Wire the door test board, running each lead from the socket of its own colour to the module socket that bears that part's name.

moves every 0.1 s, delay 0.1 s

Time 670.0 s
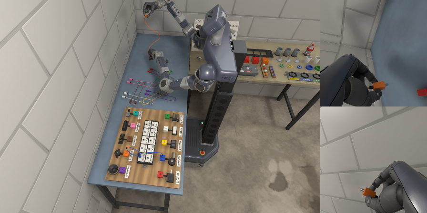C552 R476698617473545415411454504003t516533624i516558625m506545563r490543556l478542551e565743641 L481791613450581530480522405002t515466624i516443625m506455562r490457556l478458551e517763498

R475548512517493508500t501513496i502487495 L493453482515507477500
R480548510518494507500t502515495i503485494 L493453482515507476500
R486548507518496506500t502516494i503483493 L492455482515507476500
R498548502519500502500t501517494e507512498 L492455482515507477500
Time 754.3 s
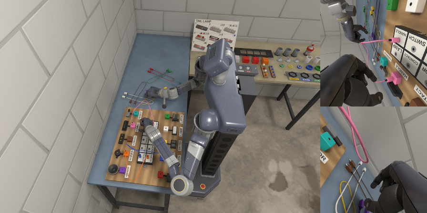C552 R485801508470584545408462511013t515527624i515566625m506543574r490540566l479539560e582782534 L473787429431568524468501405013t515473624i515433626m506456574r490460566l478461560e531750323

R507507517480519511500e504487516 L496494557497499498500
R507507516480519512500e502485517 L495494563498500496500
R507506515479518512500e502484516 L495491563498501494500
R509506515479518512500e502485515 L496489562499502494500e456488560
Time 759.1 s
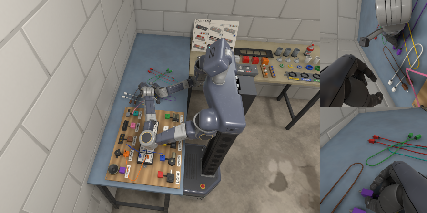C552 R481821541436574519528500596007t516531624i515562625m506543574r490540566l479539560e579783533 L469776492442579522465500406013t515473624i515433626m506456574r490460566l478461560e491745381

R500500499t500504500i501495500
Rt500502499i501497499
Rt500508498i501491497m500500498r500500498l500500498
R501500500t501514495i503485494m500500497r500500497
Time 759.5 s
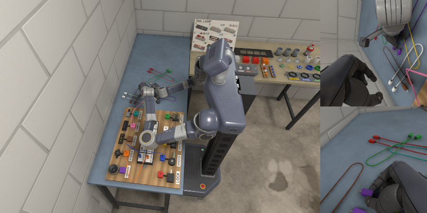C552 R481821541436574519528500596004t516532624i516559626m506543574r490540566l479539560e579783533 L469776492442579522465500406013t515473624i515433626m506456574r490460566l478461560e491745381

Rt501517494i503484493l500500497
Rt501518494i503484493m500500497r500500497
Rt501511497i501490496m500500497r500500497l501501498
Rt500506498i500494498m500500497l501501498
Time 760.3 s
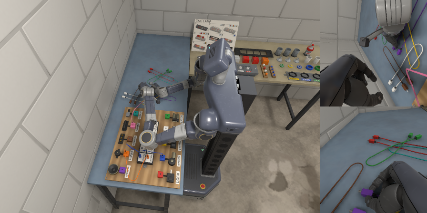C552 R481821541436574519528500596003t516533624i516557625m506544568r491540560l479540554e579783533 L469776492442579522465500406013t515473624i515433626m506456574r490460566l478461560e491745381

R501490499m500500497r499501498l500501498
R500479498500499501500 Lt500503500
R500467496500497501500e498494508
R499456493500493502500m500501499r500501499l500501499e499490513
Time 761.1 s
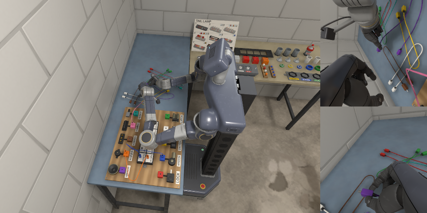C552 R480794536429570507511501599003t515533624i516557625m506545563r490542556l478542551e580778540 L469776492442579522465500406019t515476624i515430626m506456574r490460566l478461560e491745381

R495440484500481507500t501510497i501491497e499481518
R495441484500481507500t502512496i502489496e497479519
R495441484501482507500t502513496i502487496e495477519
R495440484501481508500t502514495i503485494e495474518 L502499500
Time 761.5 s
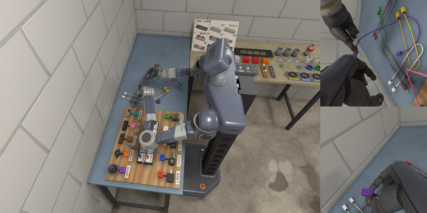C552 R477768529423563486483501599003t516534624i516558625m506545563r490543556l478542551e580769548 L469776492442579522465500406019t515476624i515430626m506456574r490460566l478461560e491745381

R495440485500480509500t502516494i503483493e499473517 L503498501
R497440488500479510500e505474514 L509495507500502500500
R498440490501478511500e510476512 L517490517500503500500
R499440491501477512500t502516495e510478510 L525486526500504500500
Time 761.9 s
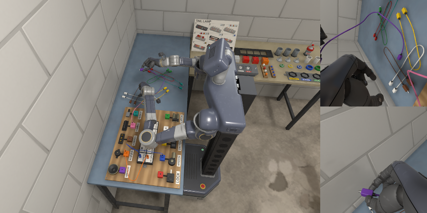C552 R475741522424553464454495589002t516534623i517557625m506545563r490543556l478542551e580757556 L470775494442579522464500407019t515476624i515430626m506456574r490460566l478461560e491745383

R499440493500477512500e507480509 L531482532500506500500
R499439493500476513500 L532481533501506500500
R499439492500476513500 L529482531501505500500
R498440491500477513500 L523486524500504500500
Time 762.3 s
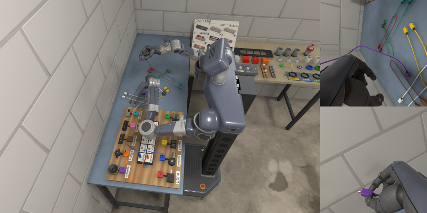C552 R474713518433541438428483567002t516534624i517557625m506545563r490543556l478542551e582747560 L482768508444579527457500410019t515476624i515430626m506456574r490460566l478461560e490740396

R497443491501478512500 L516490515500503500500
R498453491501481510500e468490502 L509494507501502500500
R500466493500486507500e477492501 L504498502
R501480495500492505500
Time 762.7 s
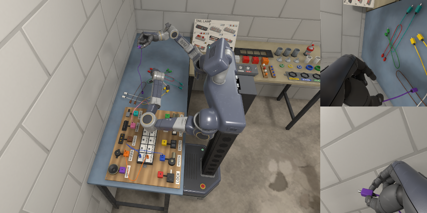C552 R473691515448532421415470544002t516534624i517557625m506545563r490543556l478542551e569741562 L490764516446579529453500412019t515476624i515430626m506456574r490460566l478461560e491737404

hold
hold
Rt503514495i502487495
Rt502508498i500492498
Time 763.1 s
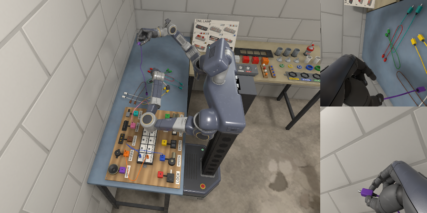C552 R473684513454529416413465535002t516534624i517557625m506545563r490543556l478542551e566740562 L490764516446579530452500412019t515476624i515430626m506456574r490460566l478461560e491737404

Rt502506498i500494498
L501499498
Rt500506498
hold
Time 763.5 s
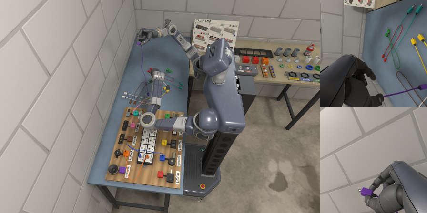C552 R473684513454529416413465535003t517533624i516558625m506545563r490543556l478542551e566741562 L490764516446579530452500412019t515476624i515430626m506456574r490460566l478461560e491737404

R501499498
hold
hold
hold
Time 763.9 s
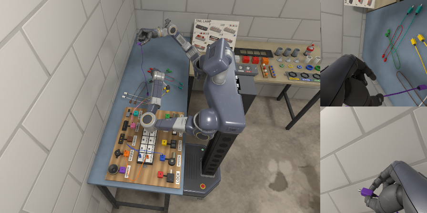C552 R473684513454529416413465535003t517533624i516558625m506545563r490543556l478542551e566741562 L490764516446579530452500412019t515476624i515430626m506456574r490460566l478461560e491737404

hold
hold
hold
hold
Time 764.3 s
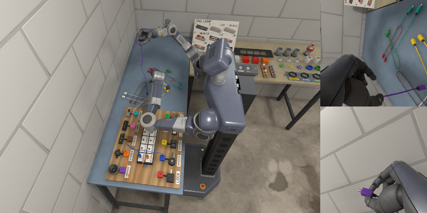C552 R473684513454529416413465535003t517533624i516558625m506545563r490543556l478542551e566741562 L490764516446579530452500412019t515476624i515430626m506456574r490460566l478461560e491737404

hold
hold
hold
hold
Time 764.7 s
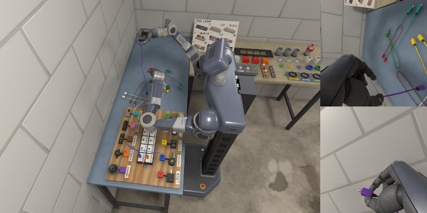C552 R473684513454529416413465535003t517533624i516558625m506545563r490543556l478542551e566741562 L490764516446579530452500412019t515476624i515430626m506456574r490460566l478461560e491737404

hold
hold
hold
hold
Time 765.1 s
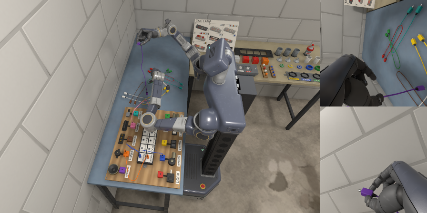C552 R473684513454529416413465535003t517533624i516558625m506545563r490543556l478542551e566741562 L490764516446579530452500412019t515476624i515430626m506456574r490460566l478461560e491737404

hold
hold
hold
hold
hold
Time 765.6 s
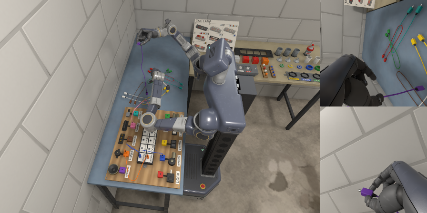C552 R473684513454529416413465535003t517533624i516558625m506545563r490543556l478542551e566741562 L490764516446579530452500412019t515476624i515430626m506456574r490460566l478461560e491737404

hold
Rt499507499
hold
hold
hold
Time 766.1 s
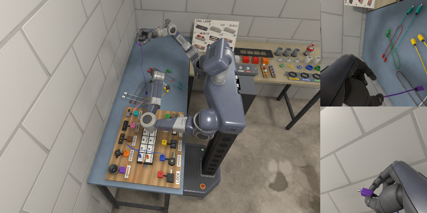C552 R473684513454529416413465535003t516533624i516558625m506545563r490543556l478542551e566741562 L490764516446579530452500412019t515476624i515430626m506456574r490460566l478461560e491737404

hold
hold
L500508498500502501500
L498518498501504502500e501510494
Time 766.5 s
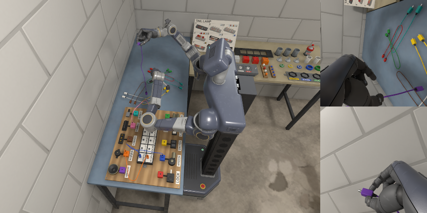C552 R473684513454529416413465535003t515533624i516558625m506545563r490543556l478542551e566741562 L490764516446579530452500412019t515476624i515430626m506456574r490460566l478461560e491737404

L496532497503506503500e502517489
L494543496504508505500
L493550495504509506500
L493552496504510505500
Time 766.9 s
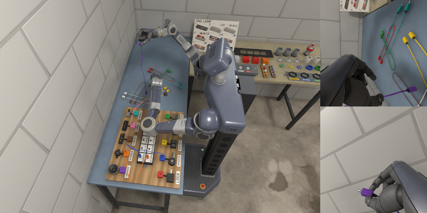C552 R473684513454529416413465535003t515533624i516558625m506545563r490543556l478542551e566740562 L488777516445575537444501417019t515476624i515430626m506456574r490460566l478461560e492745400

L492550497503509505500
L491544499503508505500e507516497
L490532503503506503500
L488520507502503502500
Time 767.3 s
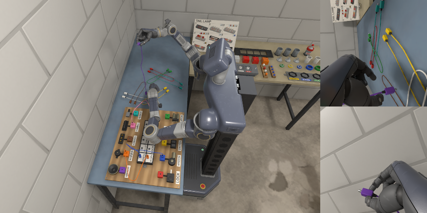C552 R473684513454529416413465535003t515533624i516558625m506545563r490543556l478542551e566741562 L484799516446569548434500425019t515476624i515430626m506456574r490460566l478461560e496756396

L489511510
L489506511
L492503508
L496501504500501500500
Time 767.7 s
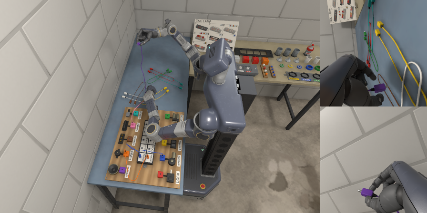C552 R473684513454529416413465535003t515533624i516558625m506545563r490543556l478542551e566741562 L479805519446567551432500427019t515476624i515430626m506456574r490460566l478461560e498759401

L498500501
hold
hold
hold
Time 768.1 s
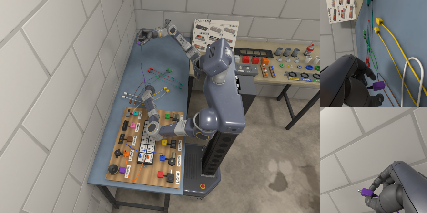C552 R473684513454529416413465535003t515533624i516558625m506545563r490543556l478542551e566740562 L476807522446567551431500428019t515476624i515430626m506456574r490460566l478461560e499759403

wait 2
L501498499
Rt501508497
L502498499
hold
